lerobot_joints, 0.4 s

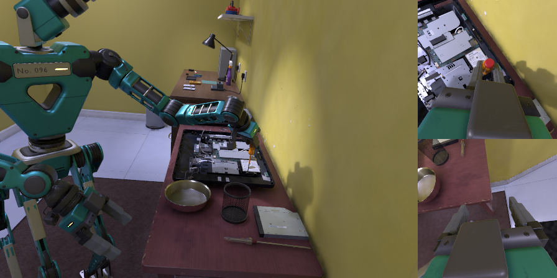R joints 83 30 -110 86 -111 20 -154, 582 -27 86, 48 57 -67, 72 -69 -6, 94. L joints 47 33 -16 68 -11 -107 78, 527 542 160, -3 71 -71, 100 5 0, 24. Torso joints 132. Camera 1057 -265 549, -63 68 -38, 71 70 8
{"right_j1.pos": 83.5, "right_j2.pos": 30.0, "right_j3.pos": -109.6, "right_j4.pos": 85.7, "right_j5.pos": -111.3, "right_j6.pos": 20.1, "right_j7.pos": -153.9, "right_grip.pos": 100, "left_j1.pos": 47.4, "left_j2.pos": 33.1, "left_j3.pos": -16.1, "left_j4.pos": 68.2, "left_j5.pos": -10.8, "left_j6.pos": -106.8, "left_j7.pos": 77.6, "left_grip.pos": 25, "t1.pos": 131.9}

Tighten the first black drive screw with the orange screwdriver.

{"right_j1.pos": 83.5, "right_j2.pos": 29.9, "right_j3.pos": -109.6, "right_j4.pos": 85.6, "right_j5.pos": -111.1, "right_j6.pos": 20.1, "right_j7.pos": -154.0, "right_grip.pos": 100, "left_j1.pos": 39.1, "left_j2.pos": 37.5, "left_j3.pos": -13.8, "left_j4.pos": 79.8, "left_j5.pos": -4.4, "left_j6.pos": -101.3, "left_j7.pos": 69.4, "left_grip.pos": 0, "t1.pos": 131.6}
